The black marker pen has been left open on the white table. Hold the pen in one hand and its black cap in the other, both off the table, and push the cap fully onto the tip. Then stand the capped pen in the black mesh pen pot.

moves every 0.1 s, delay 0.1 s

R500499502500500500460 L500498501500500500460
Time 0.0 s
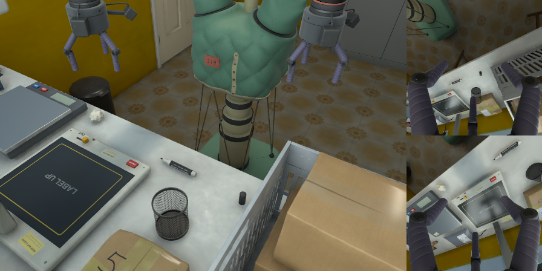C542 R442591419500600500585500447102e462505502 L566590404500600500585500447102e600484472

R502500501500500500460 L497498499500500500460
R505503500500499500460 L493498495500500500460
R512508496500497500500 L484499487500501500500
R520514493500495500460 L475499478500502500460
R529521489500493500467 L465499468500502500471
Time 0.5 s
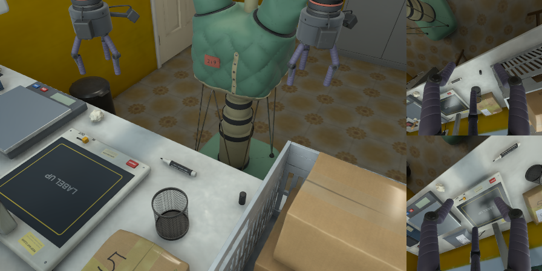C542 R445593419500600500586500448074e462506501 L563590401500600500585500447070e599485470

R537527487500491500500 L456498459499503500500
R542532485500489500500 L451500455499503500500
R545534484499488500500 L448503453499503500500
R545536484499488500500 L451513455500503500500
R545537484500488500500 L454525458500503500500
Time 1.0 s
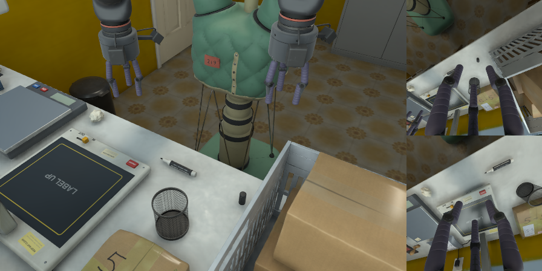C542 R459604413500600500591500459051e468510494 L547590385500600500583500444051e587493455

R544539484500488500500 L462540466499503501500
R543541485500488499500 L472554475499503501500
R541542486499488499500 L483563485499503501500
R539543487499488499500 L492568493499503500500
R536546488499489500500 L497570498499503500500
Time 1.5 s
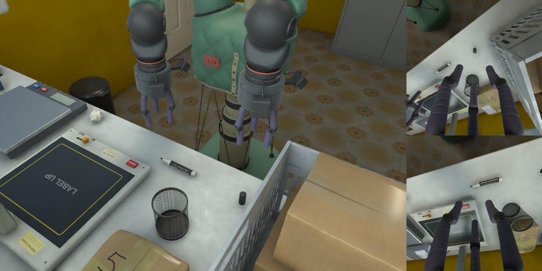C542 R478623405500600501597500477051e477519484 L532610371500600501580501440051e574509439

R533549489499489500500 L499570501499503500500
R526548491499490500500 L500567501499503500500
R520543493499490500500 L499560501499503500500
R513534496500492500500 L500548501
R508523499 L500533502
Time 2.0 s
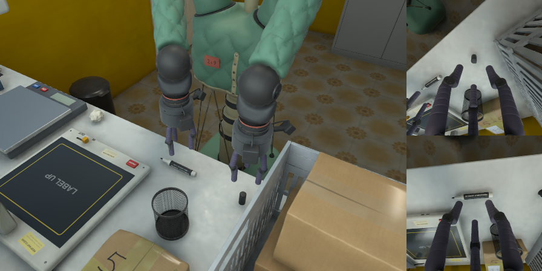C542 R490642400500600500600500492051e484533475 L531638370500600501577500436051e570524431

R504513500500497500500 L500519502499501500500
hold
R500501501
hold
R500499502
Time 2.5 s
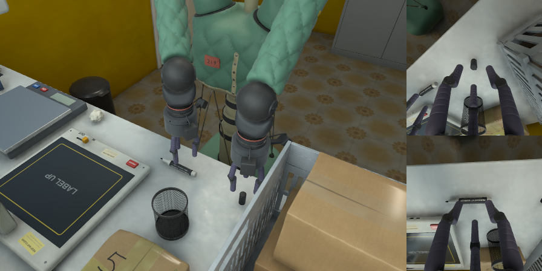C542 R492647400500600500600500496051e485538473 L531645370500600500576500436051e569530429

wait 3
R500497502 L500497502
R499496503 L500496502
hold
L499497502
hold
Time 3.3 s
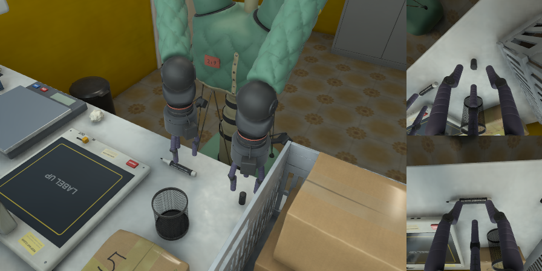C542 R492647400500600500600500496051e485538473 L531645370500600500576500436051e569529429

hold
hold
R500502501 L500501502
R500506501 L500506502
R500515501 L500515502
R499523501499500500500 L500523501500500501500
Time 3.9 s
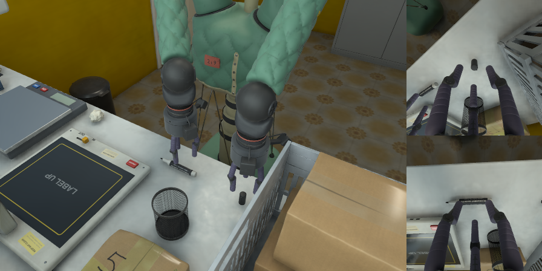C542 R492648400500600500600500496051e485538473 L531646371500600500576500436051e569530429

R499529502 L499528501
R499530502 L499529501
R499523502 L499523502
R499515502 L499515501
R499507501 L500507502
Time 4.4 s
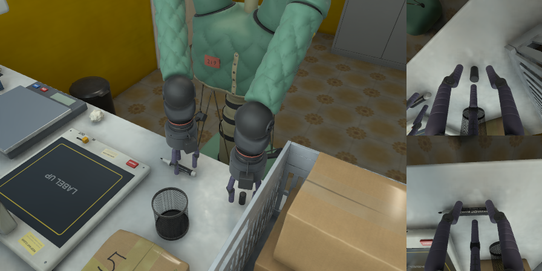C542 R491660400500600500600500496051e485546471 L531657371500600500576500435051e568538426

R500503501 L500503502
L500500501
R500499501
hold
R500498502500500499460 L500498501500500500460
R500498502500500499460 L500498501500500500460
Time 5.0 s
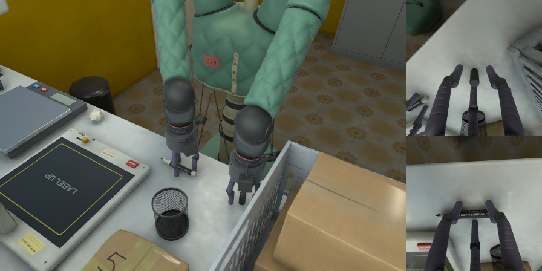C542 R491661400500600500600500496051e485548471 L531659371500600500576500436051e567539426

R500498502500500500460 L500498501500500500460
R500498501500500500460 L500498501500500500460
R500498501500500500466 L500498502500500500467
hold
hold
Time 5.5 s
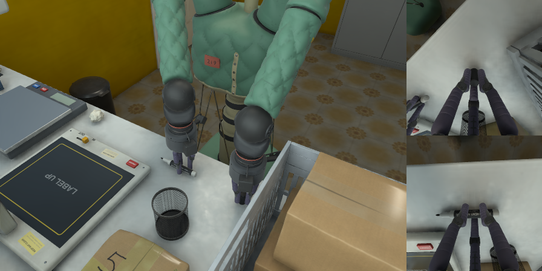C542 R491661400500600500600500496024e485548471 L531659371500600500576501436016e567540426

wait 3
R500496502 L500494501
R500493502499501500500 L499489501
R500487502499505500500 L499480501
R500482503499512499500 L499471502
R500476503499522497500 L499460503
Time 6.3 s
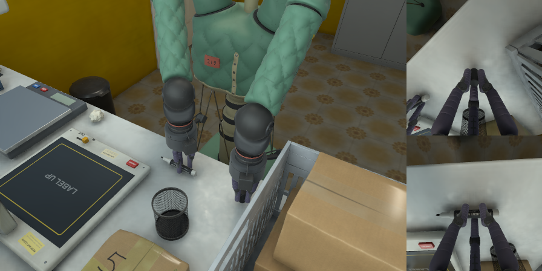C542 R491660400500600499600500494024e485547471 L531657371499600500576501436016e568538426

R499473505498532493500 L498451503
R498471505498542488500 L497444503
R496470506498549484500 L497441503
R495470506499553480500 L497439503
R494470507501554477500 L497439504
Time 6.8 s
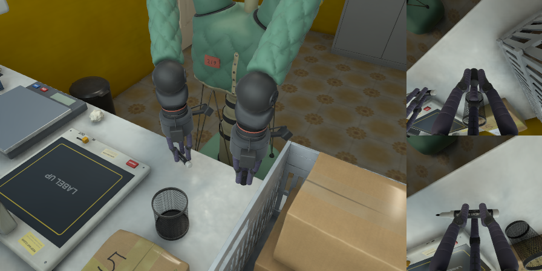C542 R491651401508600496590491457024e480537476 L530640371499600500576500436016e570525431

R493470507504554474500 L497439505
R491470507506553472500 L495439506
R490471507509552471500 L491440508502499501500
R490471508512550469500 L487442512505500502500
R489471508515548468500 L481445517508500504500
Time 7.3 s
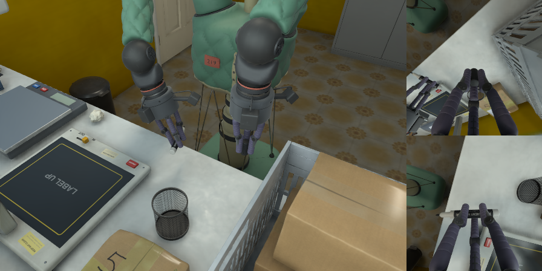C542 R488638404536591482519474406024e468528484 L528613373499600500577501436016e572511438

R489472508517547466500 L475449522511500505500
R488473508520545465500 L468458528514500506500
R489474508523542464500 L462467533515500507500
R491478506525539463500 L457478537515500507500
R493481504527537462500 L455486539515500507500
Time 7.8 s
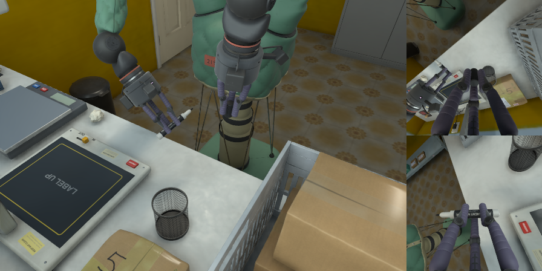C542 R484628407560574470449507414024e457526492 L518594382492599515576516437016e569506442

R497487503528534462500 L454493539515500507500
R498491502527530463500 L456498537515500507500
R500495501524523468500 L462505532514500507500
R501496501519517474500 L470510525514500507500
R501497501513510483500 L480511517511500506500
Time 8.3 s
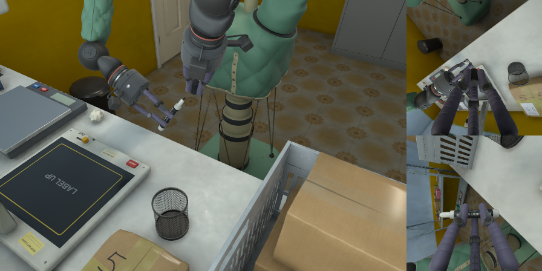C542 R482623408577551461436564457024e449532494 L500592396483592535574535442016e562509441

R501498501507506490500 L488510510508500504500
L495506505
R501498502501501498500 L498503503502500501500
L500500502
hold
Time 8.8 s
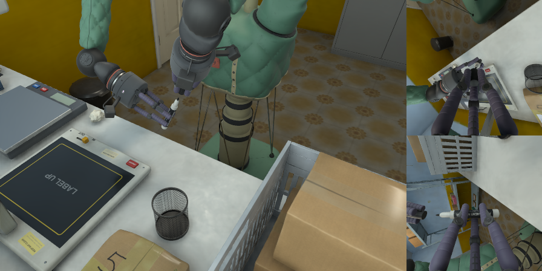C542 R482622407581542459445578472024e448535494 L494596401479587545571545447016e559513439

hold
hold
hold
R501499500
L501499501
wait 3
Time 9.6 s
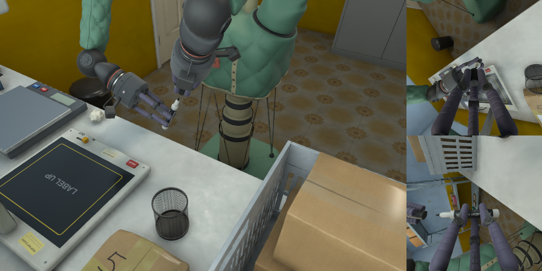C542 R482623407581542459445578472024e448536494 L494596401479586545571546447016e559514438

L499504503
L497510504500500501500
L495514505
L494515504
L495513503
L495510503
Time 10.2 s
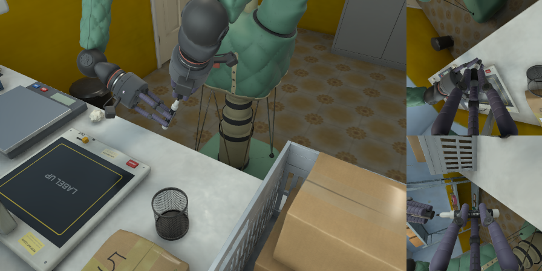C542 R482623407581542459445578472024e448536494 L493600401478586546571546447016e558515438

L497506503
L499503503
L501501504
R501498501 L502500505
L502500506499499500500
